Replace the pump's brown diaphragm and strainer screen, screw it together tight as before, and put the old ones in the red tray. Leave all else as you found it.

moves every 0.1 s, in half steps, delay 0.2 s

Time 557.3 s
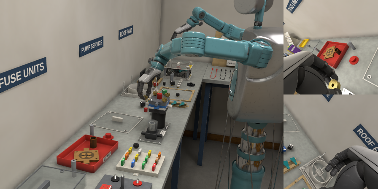C519 R561591759500600500400500500036t514521624i524572625m506573625e647572784 L508628622500600501564499577016t515470624i524440625m506438626e551557577

L526492534498434499500e501484577
L520502528500448500500e505482561
L512518515500470500500
L505528504500488500500t501487496
L500518500t501491498i499504499m500506498
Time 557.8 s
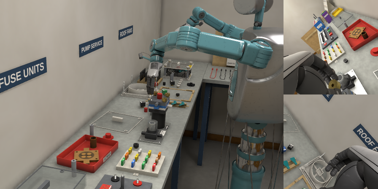C519 R561591759500600500400500500036t514521624i524572625m506573625e647572784 L515625631499600500507500600016t515470624i524440625m506438626e550555597

hold
L500500500
Lt500490497
hold
L500502500
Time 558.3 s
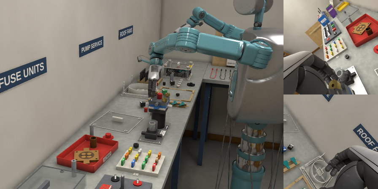C519 R561591759500600500400500500036t514521624i524572625m506573625e647572784 L516629632499600500502500600017t515471624i524440626m506438626e550557598

L500506500499500497500
L498508499497500497500
L498508499
L500508500
L502508501
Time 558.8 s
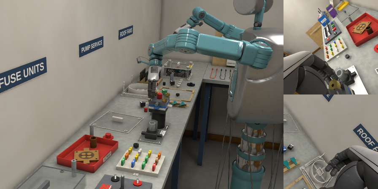C519 R561591759500600500400500500036t514521624i524572625m506573625e647572784 L516630632501600499502501600017t515470624i524440626m506438626e549558599

L500508500
L500506500
L500504500
hold
Lt501489497m500506497
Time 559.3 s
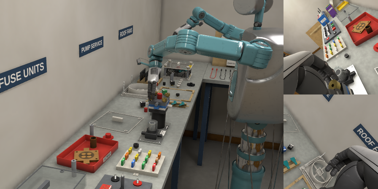C519 R561591759500600500400500500036t514521624i524572625m506573625e647572784 L516632632501600499502501600017t515471624i524440626m506438626e549560600

Lt501488497
Lt501486496i499505498m499507497
L500502500500504500500t501485496i499506498
L500504500500518500500
L500504500501540498500
L500504500501572498500e503474461
L498502499503598499500
L500502500503610499500e508466429
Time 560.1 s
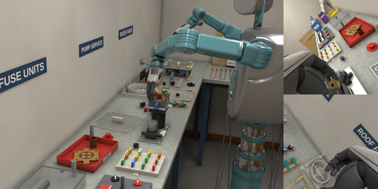C519 R561591759500600500400500500036t514521624i524572625m506573625e647572784 L516632632501600499522501598016t516470624i524440625m506438625e549559598

L500504500502614501500
L500504500500614500500e516478417
L500504500501612498500e519500403
L500504500501612498500
L500504500503612499500e528530393
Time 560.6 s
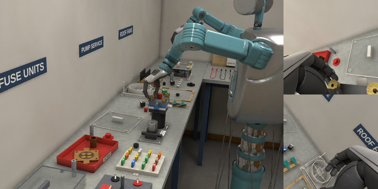C519 R562591759500600500400500500036t514521624i524572625m506573625e647573784 L516632632501600499594500535016t516470624i524440625m506439625e552551580

L500504500503608499500
L501504498503602499500
L501504498503586499500t499486496
L501504498503570499500
L501504498500562500500
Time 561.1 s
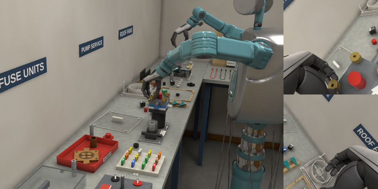C519 R561591759500600500400500500036t514521624i524572625m506573625e647572784 L516632633501600499583498444016t516470624i524440625m506439625e559555557

L498504499500560500500e501518492
L498504499500560500500e497546490
L499504497503562499500
L499504497503566499500
L498504499501576498500
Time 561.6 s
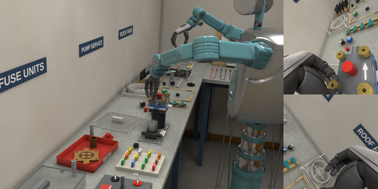C519 R562591759499600500400499500036t514521624i524572625m506573625e647572784 L516632632501600498540498408016t515470624i524440625m506439625e560558554

L498504499501590498500
L498504499503602499500e467536567
L498504499503610499500
L498504499501612498500
L498504499501612498500e468514624
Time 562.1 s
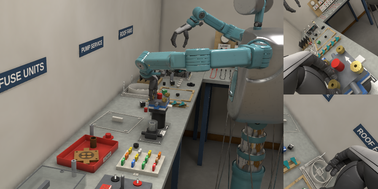C519 R562591759500600500400500500036t514521624i524572625m506573625e647572784 L516632632501600499464499407016t515470624i524440625m506438625e555570561

L498504499501612498500
L498504499500614500500
L500504500500594500500t499493498i499503499m500504499
L502504501498558499500t500501500i500501500m501500500
L500502500498526499500t500501500i500499500m500499500
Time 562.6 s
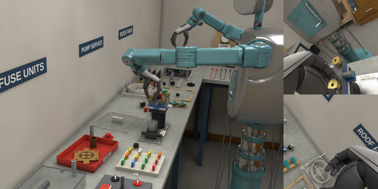C519 R561591759500600500400500500036t514521624i524572625m506573625e647572784 L516632632501600500402501480016t516470624i524439625m505438625e548574591

Lt500501500i500498500m500498500
L500502500500502500500t499501500i500498500m500498500
Lt499503500i500497500m500497500
Lt499506500i500493500m500494500
hold
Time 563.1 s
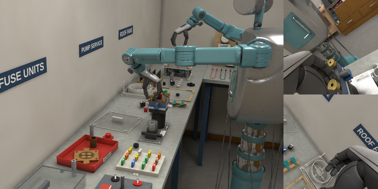C519 R561591759500600500400500500036t514521624i524572625m506573625e647572784 L516632632501600499400501498021t516473624i524437626m506436626e549574599

Lt500501500
hold
L500500500500472500500m501500500e498494476
L500500500499426502500
L498498499499396502500
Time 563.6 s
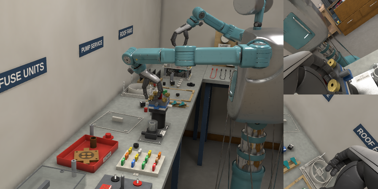C519 R561591759500600500400500500036t514521624i524572625m506573625e647572784 L516632632501600499400501496031t515476624i524431626m506430626e549574599

L499496504502384501500e512490373
L501498509500382500500
L502498511500382500500m498499499
L501496503499386502500e541476392
L501498498499388502500e540460414
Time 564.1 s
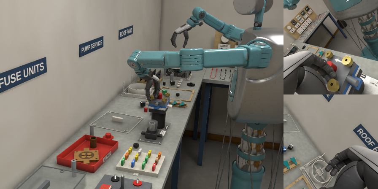C519 R561591759500600500400500500036t514521624i524572625m506573625e647572784 L516632632501600498445499417030t515476624i524431626m507431626e551572572

L500498500501398503500e533448441
L501498503502418501500
L501498503502432501500
L500500500500438500500
Re500498500 L502500501500438500500e504476499
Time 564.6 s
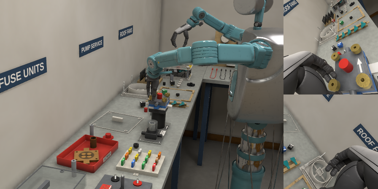C519 R561591759500600500400500500036t514521624i524572625m506573625e647572784 L517632632501600498529498404030t515476624i524431626m506431625e560562554

Re498498499 L501500503500438500500e502504494
L499498502500436500500e500526494
L497498501500432500500
L497498501499418502500
L497500501499402502500
